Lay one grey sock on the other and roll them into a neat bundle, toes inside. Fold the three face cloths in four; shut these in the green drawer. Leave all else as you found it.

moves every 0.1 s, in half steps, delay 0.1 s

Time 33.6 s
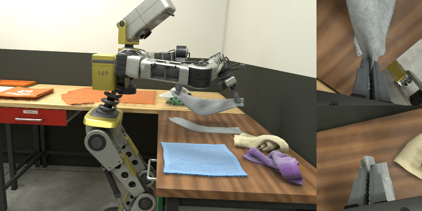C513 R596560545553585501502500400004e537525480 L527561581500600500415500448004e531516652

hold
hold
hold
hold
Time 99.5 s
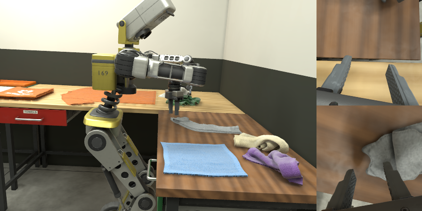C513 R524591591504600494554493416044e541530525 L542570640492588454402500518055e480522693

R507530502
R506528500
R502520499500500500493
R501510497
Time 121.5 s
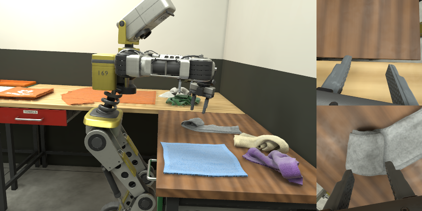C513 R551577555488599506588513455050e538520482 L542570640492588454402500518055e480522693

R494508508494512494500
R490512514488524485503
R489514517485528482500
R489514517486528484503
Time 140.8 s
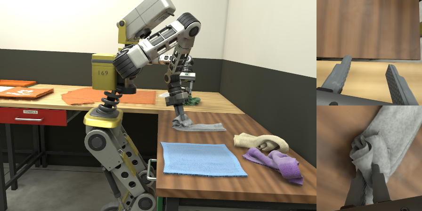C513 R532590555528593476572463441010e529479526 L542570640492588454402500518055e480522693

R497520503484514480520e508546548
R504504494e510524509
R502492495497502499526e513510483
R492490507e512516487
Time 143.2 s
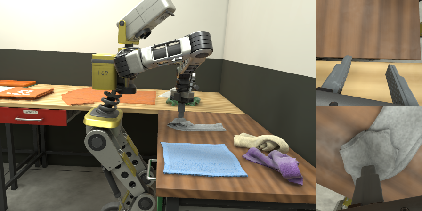C513 R531586555500600499572500430000e538498491 L542570640492588454402500518055e480521693

R498526505
R494522506e505506515
R489512510
R484502514
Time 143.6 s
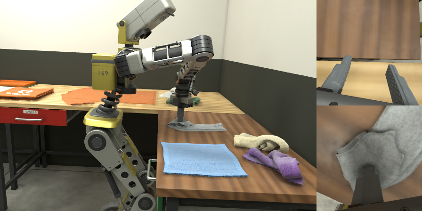C513 R530591556500600500572500430000e539501493 L542570640492588454402500518055e480522693

R483500517
R483500517
R483500517
R482500515
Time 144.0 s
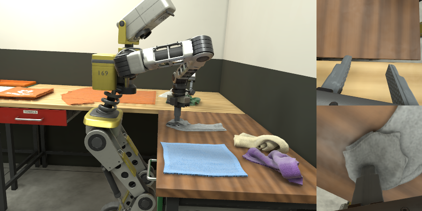C513 R526591559500600500572500430000e540501497 L542570640492588454402500518055e480522693

R482500515
R482500515
R482498515
R484494514500500500510
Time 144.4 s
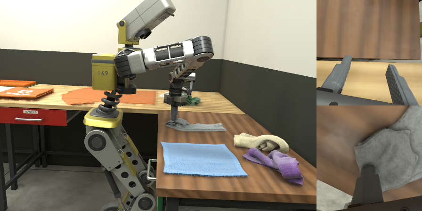C513 R522591563500600500572500430000e541502501 L542570640492588454402500518055e480522693

R491480510500500500509
R496468506500500500515
R502466499497500499500
R508468493497500497534
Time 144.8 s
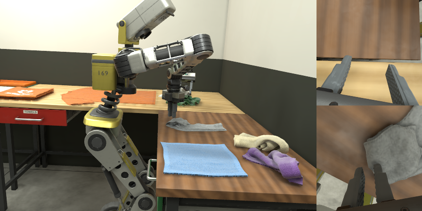C513 R520586564500600500572500430025e540500503 L542570640492588454402500518055e480522693

R512472487496500495500
R514478486494500496500
R509488490
hold
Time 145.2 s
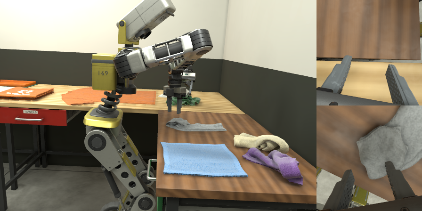C513 R523581562503600496572495430050e539495501 L542570640492588454402500518055e480522693

R500500500
hold
R502502499500498500497
R514510493504490505500
R528518488508480510500e501520461
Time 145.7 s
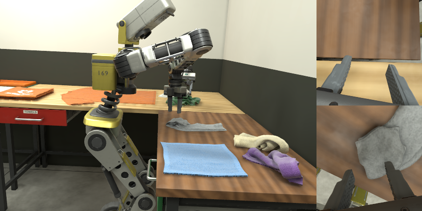C513 R523581562503600496572495431047e538495501 L542570640492588454402500518055e480522693

R533522484510474511500
R531524485510474511497
R525524487508480510500
R518524490505486509500
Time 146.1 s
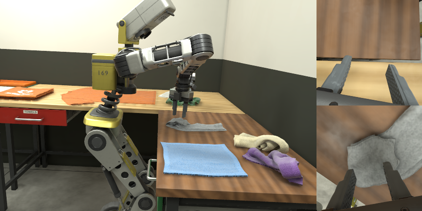C513 R529585559495600503583506444044e539501491 L542570640492588454402500518055e480521693

R509524495505494507500
R504524499503498503500
R500524500501500504500
R498522501502500506494
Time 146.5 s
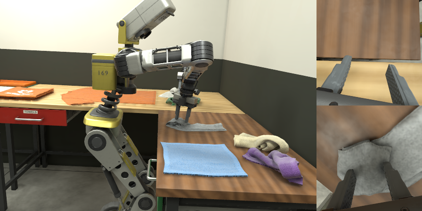C513 R532591557490599506586512450044e539506488 L542570640492588454402500518055e480521693

R500514500504500505500
R502506499504500505490
R502502499504500505490
R502502499501500504490
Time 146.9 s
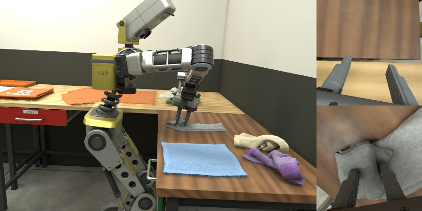C513 R532594557486599508585517451034e539510487 L542570640492588454402500518055e480521693

R502502499501500504500
R500500500501500504492
R500500500
R500502500500500500495
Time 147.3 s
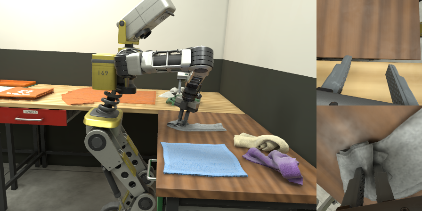C513 R532594557482598510585520451017e539511486 L542570640492588454402500518055e480521693

R500502500499500498500
R500500500499500496494
R504500499497500492500
R504502499495500491500
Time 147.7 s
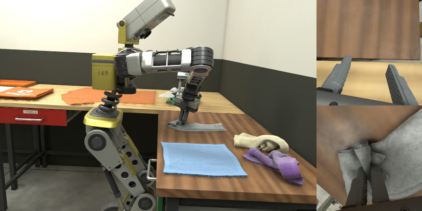C513 R532594557484598509585519451009e539511486 L542570640492588454402500518055e480521693

R504502499
R502502499499500498497
R502502499499500498500
hold
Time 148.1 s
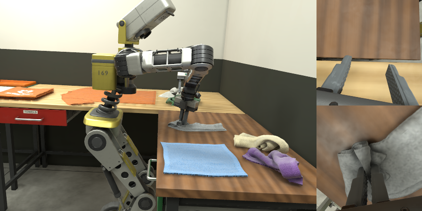C513 R533594557487599507586515450008e539510487 L542570640492588454402500518055e480521693

hold
R498488501504500505500
R494476502507500513500e494494483
R491470505511504519500
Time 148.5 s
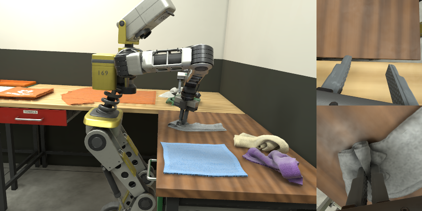C513 R532593557486599508585516451008e539509487 L542570640492588454402500518055e480521693

R487470507514508523500
R486474507518508526500
R486480507518508528500
R487488507519508529500
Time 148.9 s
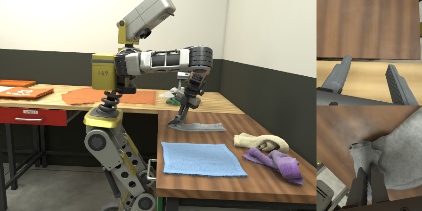C513 R530587558471594519579534449008e537511480 L542570640492588454402500518055e480521693

R489494504521508529500
R492500503521506529500
R496506501520506527500
R499512498520506527500
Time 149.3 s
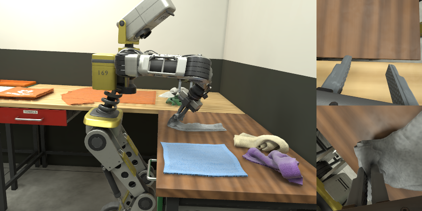C513 R528585559453582534566558452008e534520474 L542570640492588454402500518055e480521693

R501516496520506527500
R505518496516504522500
R511520494512504517500
R514520493508502512500e499518503
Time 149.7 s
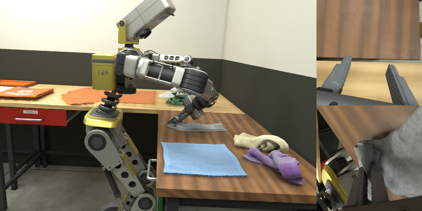C513 R528588559441566547552575459008e532530471 L542570640492588454402500518055e480521693

R514522491505502507500e498512501
hold
R502504499500500500500
hold
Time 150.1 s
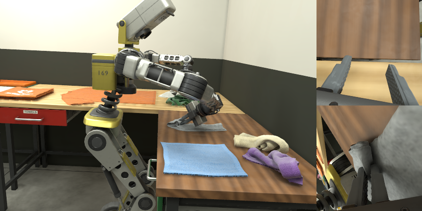C513 R530592557438560551546580462008e531534471 L542570640492588454402500518055e480521693

hold
hold
R501502497492500488504
R503502497481500477505
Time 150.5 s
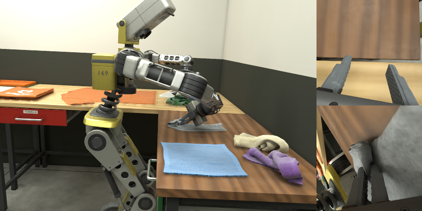C513 R531592557439561550548579461008e531534471 L542570640492588454402500518055e480521693

R504502499477500472500
R504502499477500472505
R503502497477500472500
R505502496477500472506
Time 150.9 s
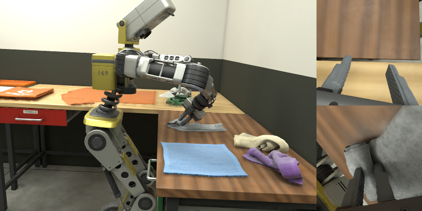C513 R531593557454580538562560450018e533526472 L542570640492588454402500518055e480521693

R505502496477500472500e514452527
R505502496477500472507
R505502496479500476500
R507502495482500479507
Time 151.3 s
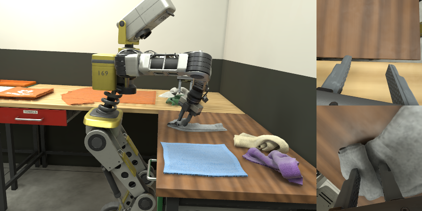C513 R532593556472593523573536441031e536515477 L542570640492588454402500518055e480522693

R506502494485500482500
R506502494488500485506
R506502494489500487500
R505498496490500489500
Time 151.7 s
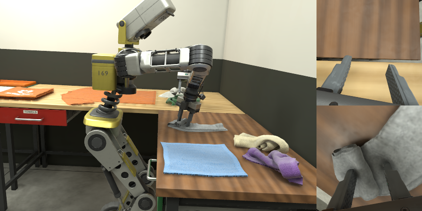C513 R534593555485598513576520438044e537510482 L542570640492588454402500518055e480522693

R501484497490500491500
R500472500492500488500
R496466506491500486500e499460528
R489466510489500487505
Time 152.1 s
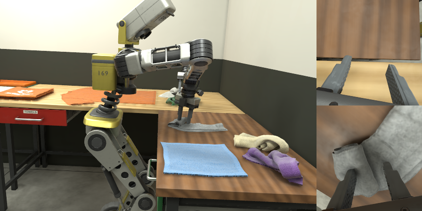C513 R534589554494600506577508437044e538505485 L542570640492588454402500518055e480522693

R482468515486500486500
R478472516486500484500
R485482512
R495494504497500497500
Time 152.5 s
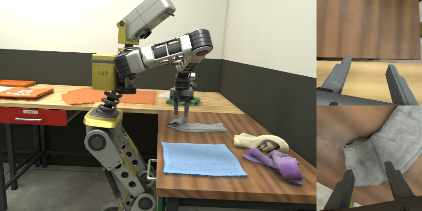C513 R530583557505600496577494437049e538496495 L542570640492588454402500518055e480522693

R500500500
hold
R498502501499500498503
R487512507492500490500
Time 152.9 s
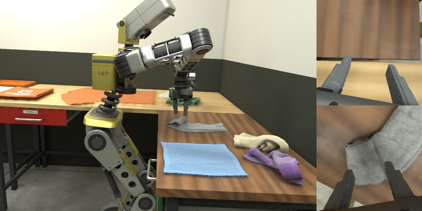C513 R530582558506600495577493437049e538495497 L542570640492588454402500518055e480522693

R476520511485500482503
R475524513484500480500
R480524509488500483500
R489526504493500492500
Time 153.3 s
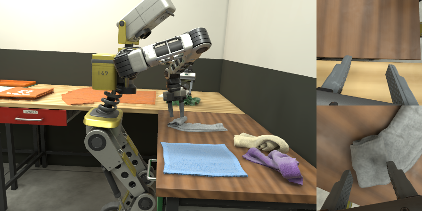C513 R526587560518597486575477438055e539494510 L542570640492588454402500518055e480522693

R498526501
R502526499
R501524497500500500495e503512509
R503518497499500498500e500502511
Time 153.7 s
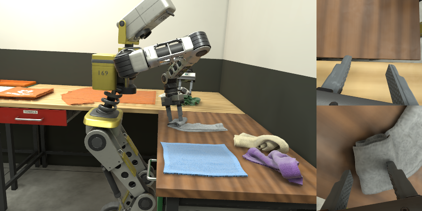C513 R525593560520597483575474439055e539497516 L542570640492588454402500518055e480522693

R505510496496500495490e499504515
R507504495494500494500e498500518
R509502495493500492490e497498520
R508500493492500488490
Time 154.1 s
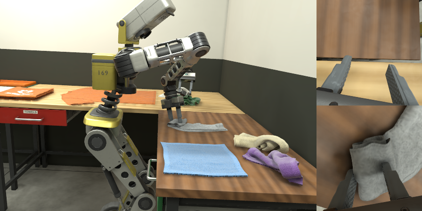C513 R526595559524595480574469440031e539498519 L542570640492588454402500518055e480521693

R506500494489500487494
R507500495489500487500
R507500495489500487493
R506500494489500487500
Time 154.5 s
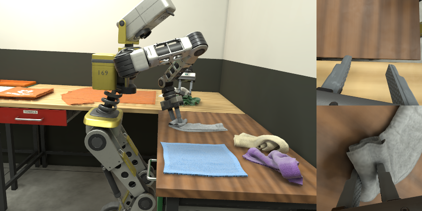C513 R528594558533590473570457443018e538497525 L542570640492588454402500518055e480521693

R506500494492500488491e498512518
R507498495497500497500e504510494
R506498494504500505500
hold
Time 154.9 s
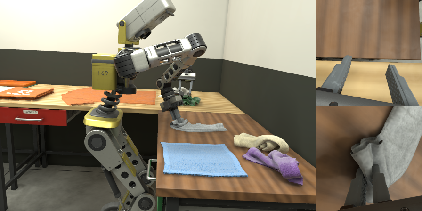C513 R529594557537587469568451445011e538499529 L542570640492588454402500518055e480522693

hold
hold
R500488500508498512500
R500476500516496522500
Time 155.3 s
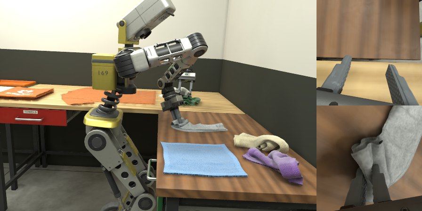C513 R529594556536589471569454444011e538498526 L542570640492588454402500518055e480521693

R501474497519496525500
R504476494519494523500
R509476490517492524500
R511478490517492524500
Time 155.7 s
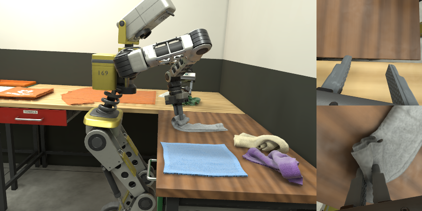C513 R530588555519597485578476442011e539495509 L542570640492588454402500518055e480522693

R516482490517490524500
R519486489514488523500
R521488488514486523500
R519490489514486523500
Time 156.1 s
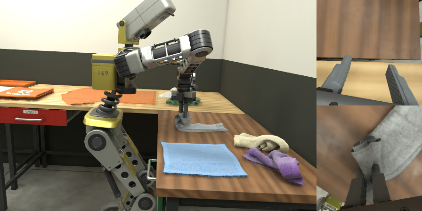C513 R534584553502600498585497447011e537497491 L542570640492588454402500518055e480521693

R513494493509492514500
hold
hold
hold
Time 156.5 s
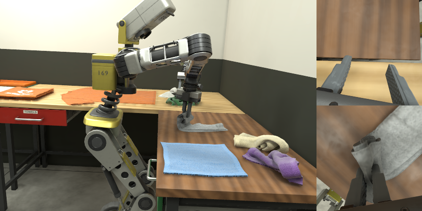C513 R536583552494600504587507451011e536500483 L542570640492588454402500518055e480521693

hold
hold
R506502498506494511500
R513504493512490523500
R516504492514488529500
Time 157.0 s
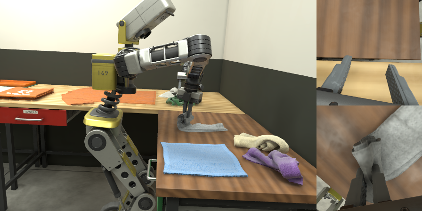C513 R537583552488599506588514454011e536501482 L542570640492588454402500518055e480521693

R517504494513488530500
R515506495513488530500
R513508493513488530500e503530497
R513508493512488528500e506530506
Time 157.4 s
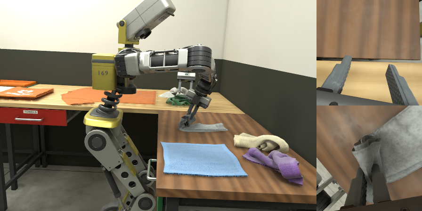C513 R540584550465593514586538464010e536510478 L542570640492588454402500518055e480521693

R513508495510488528500
R511508496511490530500
R512510498511490530500
R509512497511490530500
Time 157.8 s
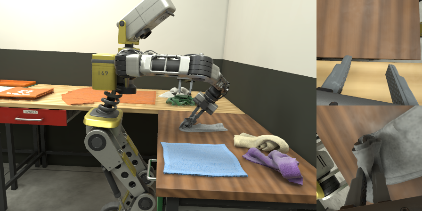C513 R543586549444581518577559475010e537518480 L542570640492588454402500518055e480522693

R509512497509492531500
R509514497507492532500
R509512497507492527500
R506508498506496517500
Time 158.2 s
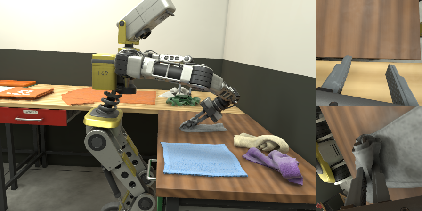C513 R545589548425564518562577484010e540528488 L542570640492588454402500518055e480522693

hold
hold
hold
R500500500
R501500502500498500500
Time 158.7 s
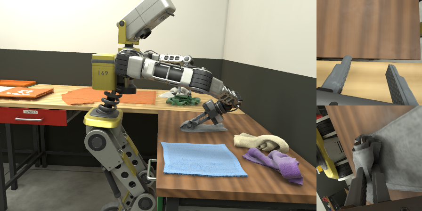C513 R546589548422560519559580487010e540531491 L542570640492588454402500518055e480522693

R503502503499490498500
R506504504499484498500
R506504506499482498500
R506504506499484498507e509496537
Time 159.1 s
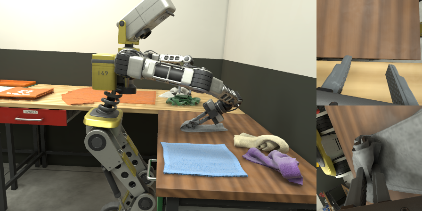C513 R547590549422561513560579490010e541531494 L542570640492588454402500518055e480522693

R506506504499490498500
R504508501499498496509
R504508499498500484500
R506504498498500471504
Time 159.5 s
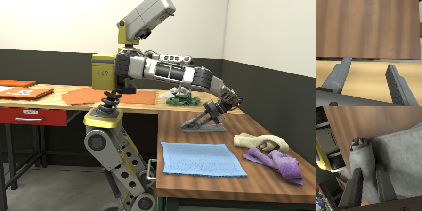C513 R548591550422562507562578494021e542531499 L542570640492588454402500518055e480522693

R506502500497500467500
R506502500497500467505
R506502500497500467500
R508502499497500467506e495464474
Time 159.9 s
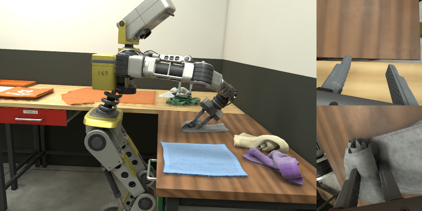C513 R549592549438579505578562493030e541524492 L542570640492588454402500518055e480522693

R508502499497500467500e495466480
R508502499498500469507e493468481
R508502499499500473500
R508500499498500477506
